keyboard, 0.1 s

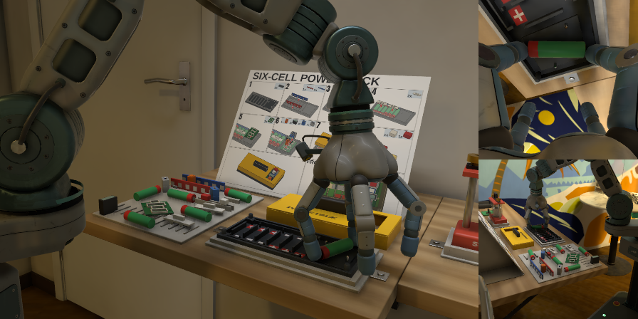R 173 252 531, 11 98 -17, 98 -14 -15, 106, tips 0 -63 158, 58 0 157, 0 63 158, -63 0 158. Base. Camera 1095, 0 24 97, 100 -2 0

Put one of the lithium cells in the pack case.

> z20 thumb 0 -1 0 index 2 0 -1
